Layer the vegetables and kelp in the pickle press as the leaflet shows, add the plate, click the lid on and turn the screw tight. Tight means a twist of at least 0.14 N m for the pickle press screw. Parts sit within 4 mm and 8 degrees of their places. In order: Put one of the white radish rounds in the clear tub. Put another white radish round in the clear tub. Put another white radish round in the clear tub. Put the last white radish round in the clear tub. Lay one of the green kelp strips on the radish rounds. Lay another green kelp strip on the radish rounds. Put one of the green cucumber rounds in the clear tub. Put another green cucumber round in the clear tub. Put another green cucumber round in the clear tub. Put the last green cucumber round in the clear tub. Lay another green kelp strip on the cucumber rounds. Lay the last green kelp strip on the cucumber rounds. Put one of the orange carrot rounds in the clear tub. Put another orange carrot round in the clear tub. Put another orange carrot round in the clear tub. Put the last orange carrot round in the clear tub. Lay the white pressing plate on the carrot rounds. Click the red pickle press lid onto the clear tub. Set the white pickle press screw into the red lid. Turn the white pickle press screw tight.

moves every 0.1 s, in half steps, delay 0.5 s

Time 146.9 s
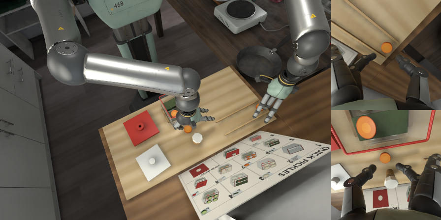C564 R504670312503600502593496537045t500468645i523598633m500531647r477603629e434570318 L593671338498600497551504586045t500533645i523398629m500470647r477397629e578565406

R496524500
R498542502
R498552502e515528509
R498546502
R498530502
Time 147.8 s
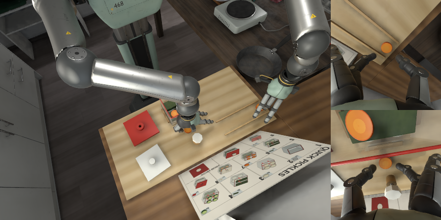C564 R504681312503600502593497537045t500468645i523598633m500531647r477603629e436576319 L593671338498600497551504586045t500533645i523398629m500470647r477397629e578565406

Rt500503500m500497500
Rt500506500m500494500
Rt500509500m500491500
Rt500506500m500494500
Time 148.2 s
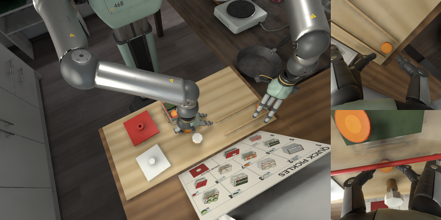C564 R504683312503600501593497537045t500468645i523598633m500531647r477603629e436577319 L593671338498600497551504586045t500533645i523398629m500470647r477397629e578565406

Rt500506500m500494500
Rt500502499m500496499
R498496502t500504499i500503498m500493498r500496503
R498486502i500501499r500494505
R498470502t500505499i500499500m500492498r500494505
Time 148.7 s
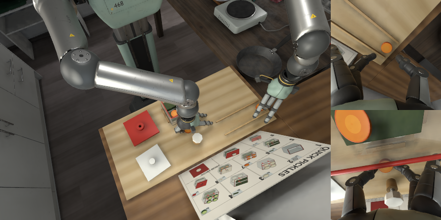C564 R504683312503600501593496537032t500474645i523598633m500525647r477603629e436577319 L593671338498600497551504586045t500533645i523398629m500470647r477397629e578565406

R496444502500502500500i500498502m500493498r500495504
R494424505500504498500i500495504r500494504
R493410515501512492500i500494504r500495504
R490408529503524486500i500497502e448462480
R484418547506540478500i500498501e428476476
